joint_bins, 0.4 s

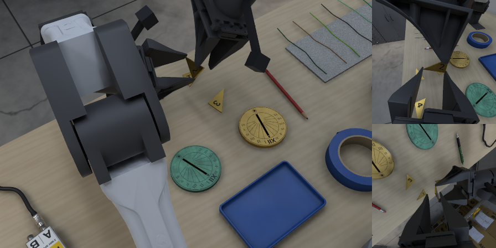R joints 39 28 74 49 82 56, 407 53 127, 29 41 -86, 19 86 48, 26. L joints 8 41 81 65 30 69, 436 79 104, -18 -85 -50, -93 31 -20, 49. Camera 34 326 617, 48 -29 -82, -55 -83 -3

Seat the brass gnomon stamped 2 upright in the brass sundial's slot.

128 134 127 122 127 128 90 128 128 128 128 128 128 149
